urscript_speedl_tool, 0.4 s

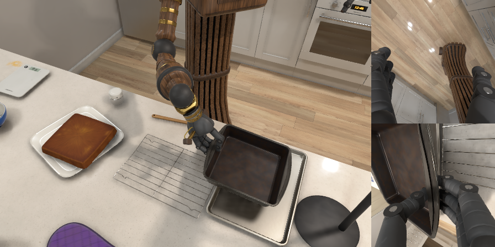R 99 789 611, 49 84 -22, -77 54 34, 0, tips 0 -12 144, 23 4 145, 0 4 145, -23 4 145. L 662 496 1063, 0 100 0, -94 0 -33, 126, tips 0 76 145, 23 -74 147, 0 -74 147, -23 -74 147. Camera 1818, 0 74 68, 100 0 0

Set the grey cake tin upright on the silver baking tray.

speedl(in_tool([-0.085, -0.067, 0.141, 0.14, 0.05, 0.06]), a=5) # right
rq_move(255) # right
set_thumb([0.000, 0.000, 0.000]) # right
set_index([0.000, 0.000, 0.000]) # right
set_middle([0.000, 0.000, 0.000]) # right
set_ring([0.000, 0.000, 0.000]) # right
speedl(in_tool([0.000, 0.000, 0.000, 0.00, 0.00, 0.00]), a=5) # left
rq_move(0) # left
set_thumb([0.000, 0.000, 0.000]) # left
set_index([0.000, 0.000, 0.000]) # left
set_middle([0.000, 0.000, 0.000]) # left
set_ring([0.000, 0.000, 0.000]) # left
